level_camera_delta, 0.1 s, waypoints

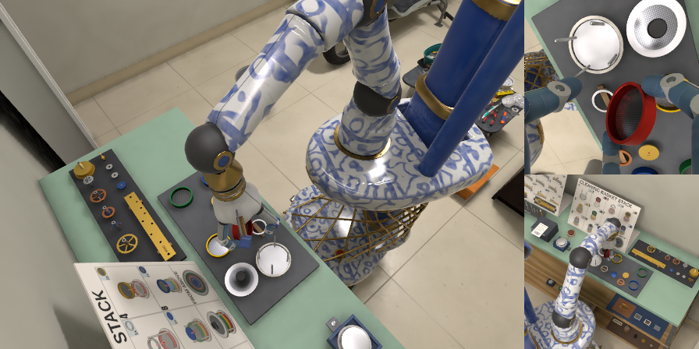R -43 621 288, 17 98 -6, -95 18 26, 62, tips 0 -38 147, 34 19 147, -35 19 147. Camera 737, -2 83 56, 100 3 0

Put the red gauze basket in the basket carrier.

R484500512497502490486t500501500i489498498m511498498
